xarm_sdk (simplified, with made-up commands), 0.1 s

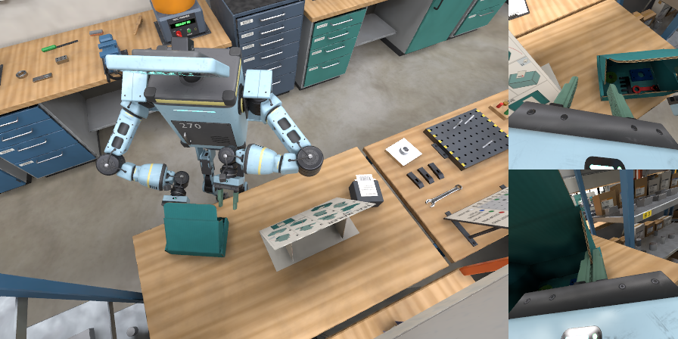R 482 -100 116, 100 1 -3, 1 -100 -3, 2. L 411 152 204, 76 0 -65, -18 -96 -22, 55. Base. Camera 766 335 1151, -49 -8 -87, -10 99 -4
right.set_servo_cartesian([482.0, -99.5, 116.1, -135.2, -87.7, -44.0])
right.set_gripper_position(16)
left.set_servo_cartesian([410.7, 152.4, 204.5, -160.9, -46.7, -25.0])
left.set_gripper_position(426)
base.move(0.0, 0.0, 0.0)

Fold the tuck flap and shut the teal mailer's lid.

right.set_servo_cartesian([482.0, -99.7, 113.3, -150.6, -87.0, -28.5])
right.set_gripper_position(0)
left.set_servo_cartesian([414.4, 154.1, 237.0, -157.3, -34.3, -37.4])
left.set_gripper_position(461)
